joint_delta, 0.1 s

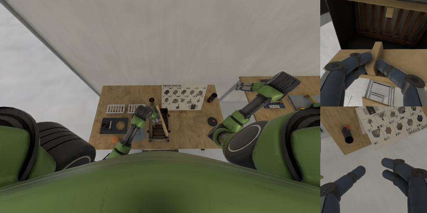R joints 46 17 118 0 -104 -117, 480 -521 488, 51 30 -81, 5 93 37, 27, tips 0 -23 145, 12 22 147, -12 22 146. L joints -29 -19 121 2 -68 -140, 332 10 279, -20 -39 -90, 97 1 -22, 7, tips 0 11 144, 12 -11 146, -12 -14 147. Torso joints 738. Base. Head 0 66. Camera 92 -2 1070, 41 0 -91, 0 -100 0

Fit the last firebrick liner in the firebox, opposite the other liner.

R500500500500500500499t500500500i500500500m500500500 L508509437538551452493t500477488i500522489m500529484 B500500500
